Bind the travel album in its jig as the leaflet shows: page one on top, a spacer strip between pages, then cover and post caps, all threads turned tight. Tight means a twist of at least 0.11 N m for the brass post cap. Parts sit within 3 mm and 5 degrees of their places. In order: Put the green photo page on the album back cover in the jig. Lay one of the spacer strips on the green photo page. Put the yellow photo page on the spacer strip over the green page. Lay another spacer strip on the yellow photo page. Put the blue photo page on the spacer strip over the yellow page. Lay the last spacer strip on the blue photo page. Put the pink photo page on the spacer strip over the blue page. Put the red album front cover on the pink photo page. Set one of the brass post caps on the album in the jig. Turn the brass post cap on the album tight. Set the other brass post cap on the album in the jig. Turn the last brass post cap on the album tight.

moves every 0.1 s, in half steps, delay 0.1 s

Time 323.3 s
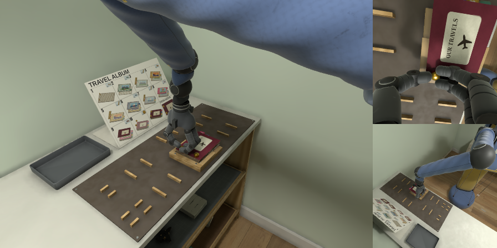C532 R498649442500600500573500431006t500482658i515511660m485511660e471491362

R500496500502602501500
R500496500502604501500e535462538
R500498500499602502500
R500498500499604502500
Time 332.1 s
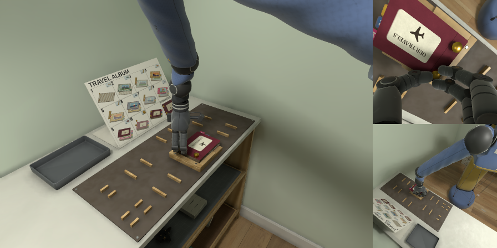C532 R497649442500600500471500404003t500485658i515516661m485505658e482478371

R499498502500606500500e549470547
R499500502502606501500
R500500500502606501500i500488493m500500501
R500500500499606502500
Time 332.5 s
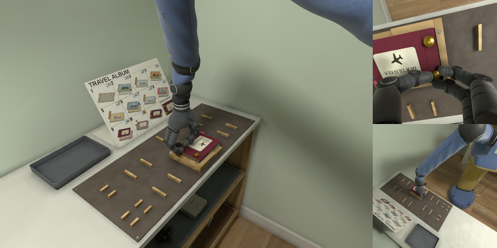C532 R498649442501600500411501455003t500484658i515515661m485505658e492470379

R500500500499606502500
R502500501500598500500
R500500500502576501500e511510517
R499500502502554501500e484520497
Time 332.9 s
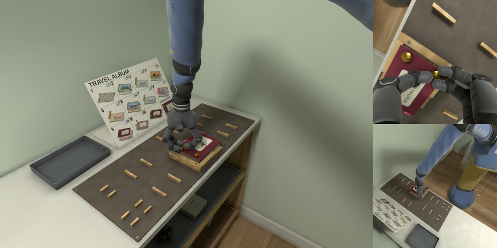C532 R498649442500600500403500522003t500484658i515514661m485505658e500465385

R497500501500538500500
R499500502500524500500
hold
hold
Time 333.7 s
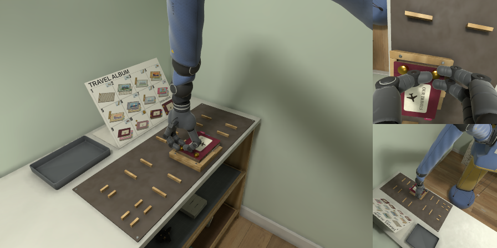C532 R498649442500600500417501556004t500483658i515513661m485506658e502464387

R501502503500516500500
hold
R501502503502502501500t500508496i500493495m500497499
hold
hold
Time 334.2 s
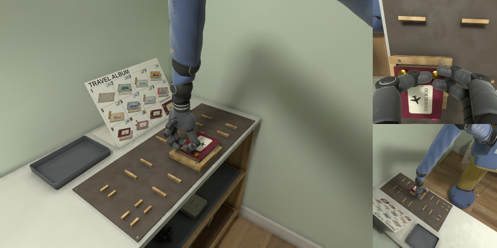C532 R498649442500600499421501561004t500483658i515513661m485506657e504464387

Rt500504498i500497497m500502501
Rt500497500i500505498m500511502
Rt500492502i500510499m500516503
Rt500491503i500511500m500517504
R503498499t500492502m500509501
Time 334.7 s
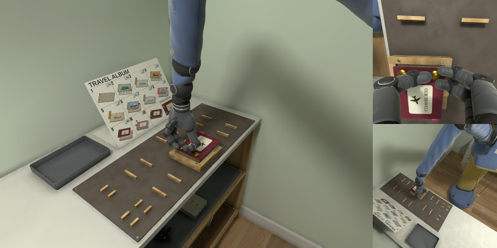C532 R498650442500600500421501562018t500478659i515519660m485518659e504465388

Rt500495501i500503500
hold
Rt500499500
R501496498
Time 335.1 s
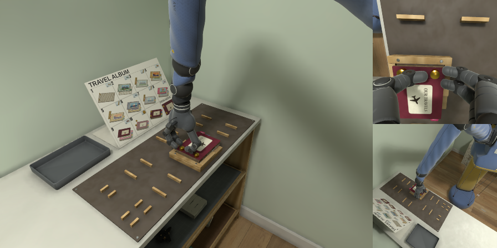C532 R498650442501600500421501562028t500473659i515524660m485524660e504464388

R501494498t500501500
Rt500502500
R501492498
R501488498
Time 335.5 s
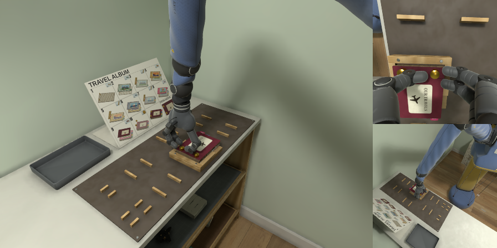C532 R498649442500600500421500562027t500475659i515524660m485524660e504464387

R503482497
R503476497
R501472498
R501480498
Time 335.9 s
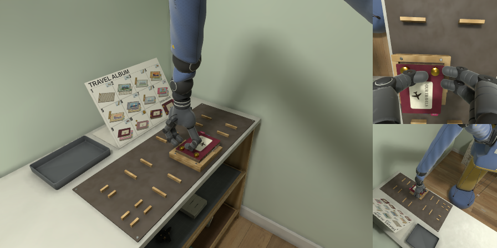C532 R498645442500600500421500562026t500475659i515524660m485524660e505460386

hold
hold
hold
R501470496t500495500i500504500m500504500
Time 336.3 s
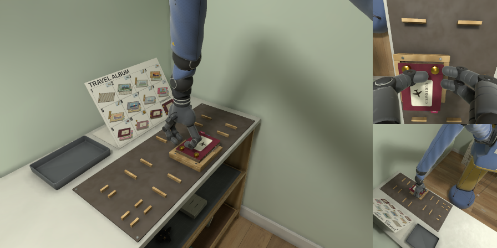C532 R498645442500600500421500562026t500475659i515524660m485524660e505460386

R502444494504496501500t500488501i500512503m500513503
R503428491517482500500t500486509i500520516m500520516
R505428485529466497500t500478517i500521517m500521517
R505438485533460497500
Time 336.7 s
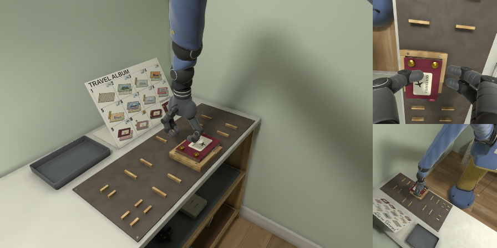C532 R499631441500599511414494550064t500458669i515544674m485544674e501449373

R507454486533460497500i500506504m500506504
R508464488535460498500e438504418
R508468488535458498500e416528402
R507468486533458497500e403552396
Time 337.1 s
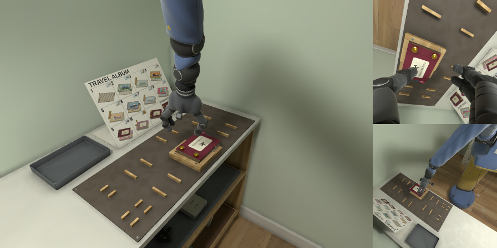C532 R500623440494593535403487518080t500448677i515550678m485550678e487447353

R506466483534460499500e406568399
R508466484534460499500e423570418
R511468487534458499500e453552454
R512468489534458499500e477532486
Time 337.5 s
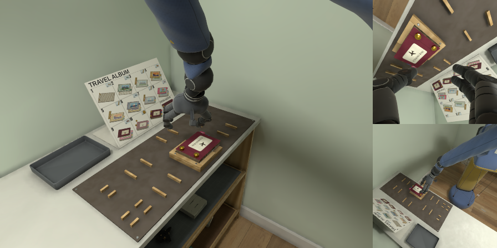C532 R501615437481582554402488483080t500448676i515550678m485550678e471459334

R512470489534460499500e491522507
R510470489532462499500e500516523
R510474491530466500500e509512541
R507480492521474501500
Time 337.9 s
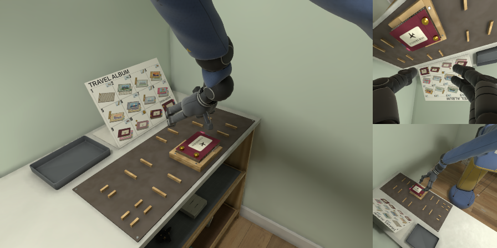C532 R502609436465569564411497454080t500448676i515550678m485550678e471461337

R506486496515484501500
hold
hold
R501496496499498502500
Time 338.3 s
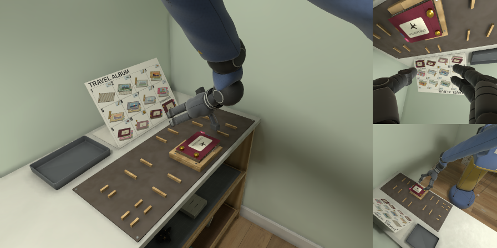C532 R502607435461564565415501448080t500448676i515550678m485550678e473461341

hold
hold
R501498498
hold
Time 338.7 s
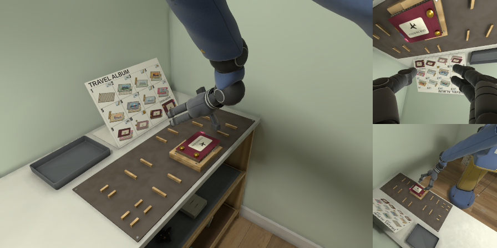C532 R503607435460564565415500447080t500448676i515550678m485550678e474460343

hold
hold
hold
hold
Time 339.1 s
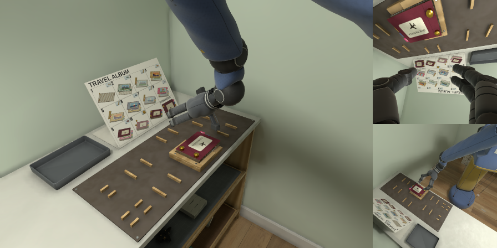C532 R503607435460564565415500447080t500448676i515550678m485550678e474460343

hold
hold
hold
hold
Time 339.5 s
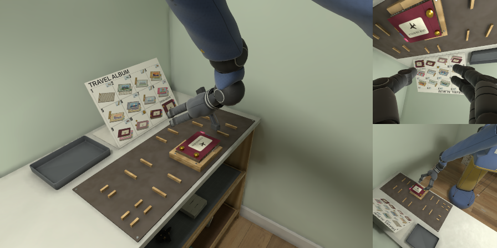C532 R503607435460565565415500447080t500448676i515550678m485550678e474460343

done
